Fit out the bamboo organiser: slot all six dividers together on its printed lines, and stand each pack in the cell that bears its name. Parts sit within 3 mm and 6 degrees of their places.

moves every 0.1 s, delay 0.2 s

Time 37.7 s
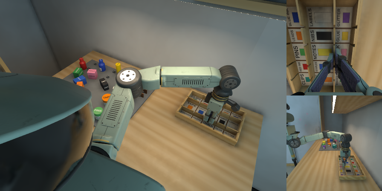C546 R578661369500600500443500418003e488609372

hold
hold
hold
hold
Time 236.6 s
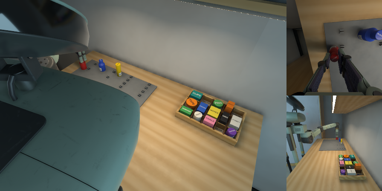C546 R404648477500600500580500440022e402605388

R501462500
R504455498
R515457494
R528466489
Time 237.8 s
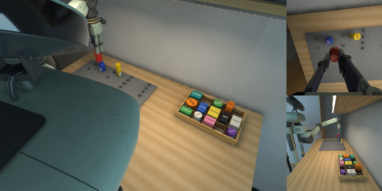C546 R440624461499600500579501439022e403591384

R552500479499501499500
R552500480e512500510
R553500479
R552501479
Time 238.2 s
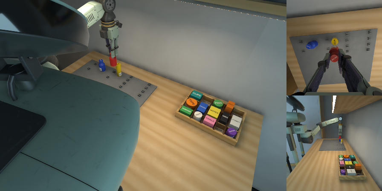C546 R461624451499600500579500438022e406590385

R551500479
R553500478
R552500479
R553500479500501500500
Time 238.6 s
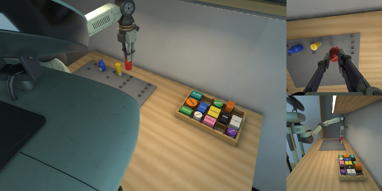C546 R483624442499600500579500438022e413588389

R552500479
R552500479
R552500479
R551500479
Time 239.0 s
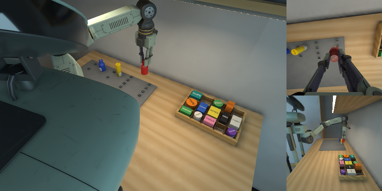C546 R506624432499600500578500438022e425585394

R551500479
R552500479500501499500
R551500479
R552499479
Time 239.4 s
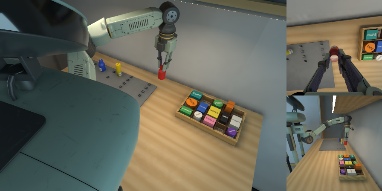C546 R527624422499600499578500437022e441582398

R552499479e545501503
R552500479e548511505
R551501479e548511502
R552501478e550507497
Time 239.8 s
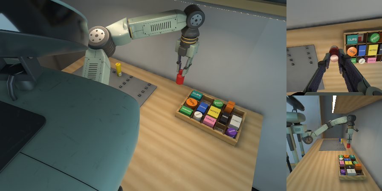C546 R549624412499600499578500437022e460581399

R551502479
R549506480501501499500
R542514483
R531521487
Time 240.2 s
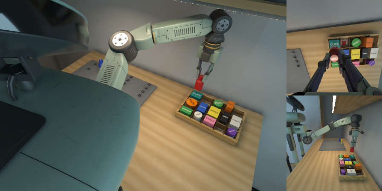C546 R571625403499600499577500437022e481585398

R518521493
R506515498
R500507500
hold
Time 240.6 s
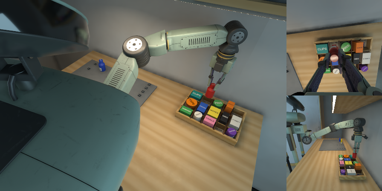C546 R583633398500600500577500436022e494589395

R500500501
hold
hold
hold
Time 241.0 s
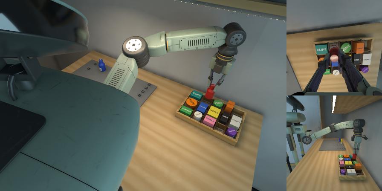C546 R583634398500600500577500436022e494589395

R500506500
R501513501
R501517502
R500517501
R500517500
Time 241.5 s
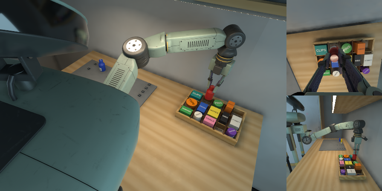C546 R583636398500600500577500436022e494591396

R500516500
R500514500
R500511500
R500506500
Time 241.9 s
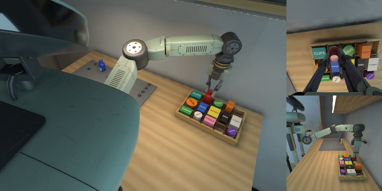C546 R583644398500600500577500436022e493594397

R500504500
hold
hold
R500500500
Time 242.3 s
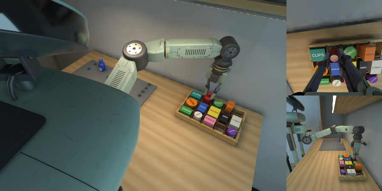C546 R583647398500600500577500436022e493595398

hold
R500500500500500500510
R500500500500500500506
hold
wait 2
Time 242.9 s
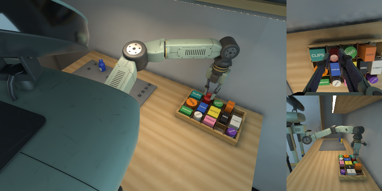C546 R583647398500600500577500436028e493595398

hold
R499490501
R495480502
R482476508
R467480515500500500505
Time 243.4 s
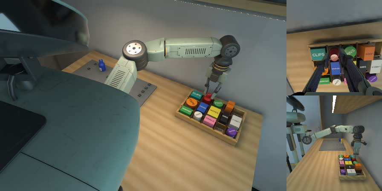C546 R583645399500600500577500436028e493595398

R457488520
R451495523500501501500
R450499524
R448500524
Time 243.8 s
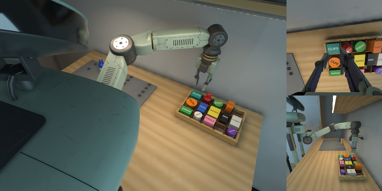C546 R568638406501600500577500436033e481590400

R450499523499501500500
R448499524
R449500524
R450500524
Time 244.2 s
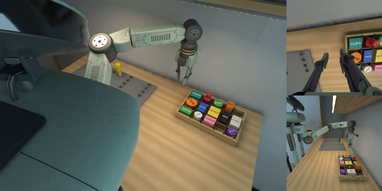C546 R546637416501600500576500435033e460590403

R450500524
R448499524e462508494
R449499523500501501500e464508492
R448500524
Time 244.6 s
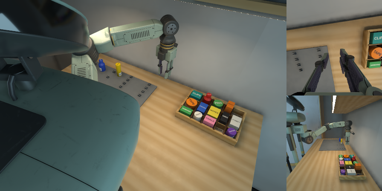C546 R525637427501600500576500435033e441591402

R449499524
R450499524
R449500524
R449500524500501500500
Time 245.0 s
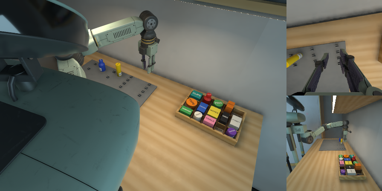C546 R503637438500600500575500434033e426594399

R449500524
R449499524
R450499523500500501500
R449500524
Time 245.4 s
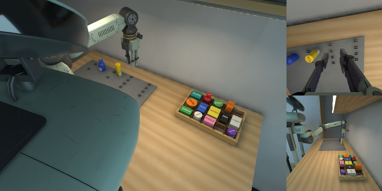C546 R482637449501600500575499434033e415596394

R448500524500501501500
R448500524
R448499524
R451499523
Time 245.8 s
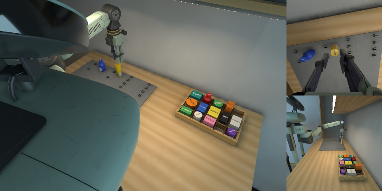C546 R460636460500600499574499433033e408598390

R456501521
R462504518
R477508511
R489509505
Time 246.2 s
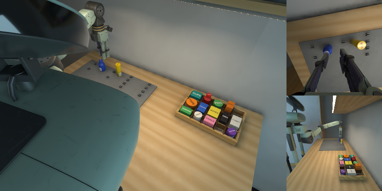C546 R440637470500600499574499433033e407599389

R497506502
hold
R501501500
hold
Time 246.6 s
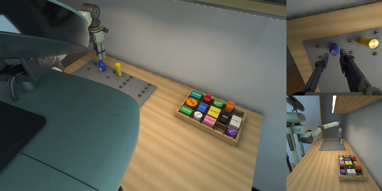C546 R435639472500600500574500433033e406600390

hold
hold
R500505500500501500500
R500511500
R500517500
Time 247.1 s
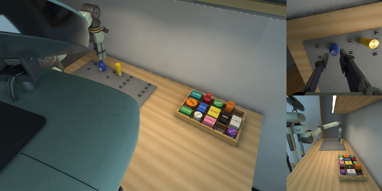C546 R436640472500600500574500433033e406600390

R500518500
R500514500
R500509501
hold
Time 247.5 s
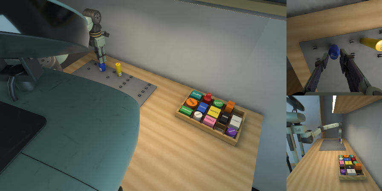C546 R436647472500600500573500432033e405603389

hold
R500500499500500500480
hold
R500500500
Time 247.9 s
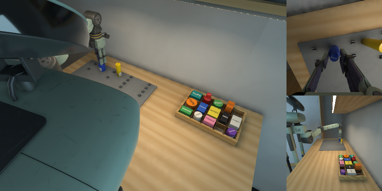C546 R436648472500600500574500432033e404605389

hold
hold
hold
hold
